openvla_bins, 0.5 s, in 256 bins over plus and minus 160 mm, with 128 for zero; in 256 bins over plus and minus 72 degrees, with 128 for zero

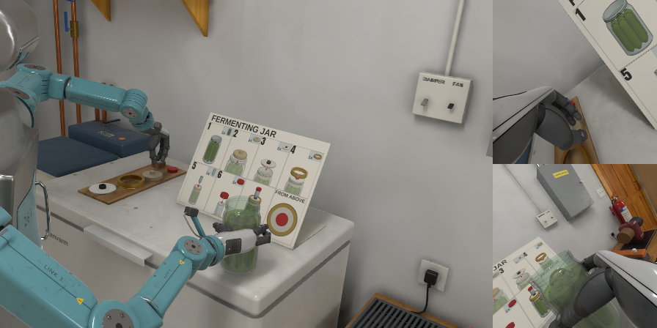R -13 153 1206, 2 -15 99, 100 8 0, 96, tips 15 -12 123, 21 106 124, 4 106 125. L -279 -16 1595, -7 94 35, -42 29 -86, 20, tips 15 -29 124, 21 -64 125, 4 -64 125. Base. Camera 667, 7 -94 -35

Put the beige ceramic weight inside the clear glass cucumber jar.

128 128 128 128 128 128 255 128 128 128 128 128 128 128 128 128 98 125 185 128 117 124 70 128 128 128 128 128 128 128 128 128 128 128 128
